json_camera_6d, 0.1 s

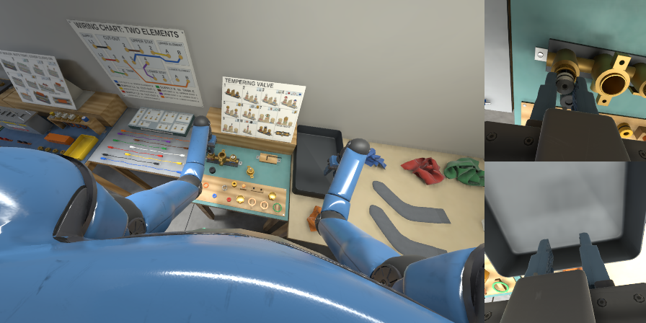R 448 59 820, 0 50 87, 98 16 -9, 36. L -188 -65 947, 0 50 87, 98 16 -10, 23. Base. Head 11 60. Camera 882, 0 -50 -87
{"right": {"position": [0.448, 0.059, 0.820], "rotation": [0.188, -0.851, 0.491, 0.982, 0.163, -0.093], "gripper": 0.036}, "left": {"position": [-0.188, -0.065, 0.947], "rotation": [0.190, -0.851, 0.489, 0.982, 0.164, -0.097], "gripper": 0.023}, "base": [0.000, 0.000, 0.000], "head": [0.188, 1.050]}

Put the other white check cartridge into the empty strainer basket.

{"right": {"position": [0.448, 0.059, 0.820], "rotation": [0.188, -0.851, 0.491, 0.982, 0.163, -0.093], "gripper": 0.036}, "left": {"position": [-0.188, -0.060, 0.955], "rotation": [0.190, -0.852, 0.488, 0.982, 0.164, -0.097], "gripper": 0.019}, "base": [0.000, 0.000, 0.000], "head": [0.187, 1.050]}
